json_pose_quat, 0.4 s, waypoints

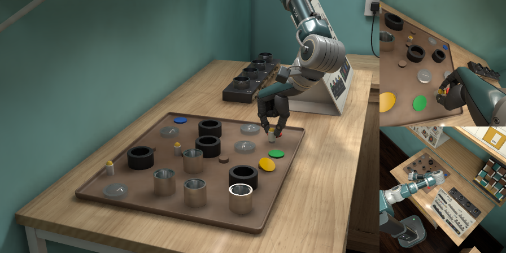R 254 -431 47, 1 -1 -100, -17 -99 1, 3, tips 15 32 124, 17 57 125, 6 44 65, -9 41 58, -21 41 52. Base. Camera 1167 64 494, -71 -58 -39, -62 78 -3
{"arm": {"position": [0.254, -0.431, 0.047], "rotation": [0.005, 0.997, -0.083, 0.003], "gripper": 0.003, "thumb": [0.015, 0.032, 0.124], "index": [0.017, 0.057, 0.125], "middle": [0.006, 0.044, 0.065], "ring": [-0.009, 0.041, 0.058], "little": [-0.021, 0.041, 0.052]}, "base": [0.000, 0.000, 0.000]}

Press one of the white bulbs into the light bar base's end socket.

{"arm": {"position": [0.240, -0.444, 0.081], "rotation": [0.004, 0.974, -0.226, 0.003], "gripper": 0.000, "thumb": [0.016, 0.047, 0.119], "index": [0.018, 0.043, 0.120], "middle": [0.006, 0.044, 0.063], "ring": [-0.010, 0.043, 0.056], "little": [-0.022, 0.042, 0.051]}}
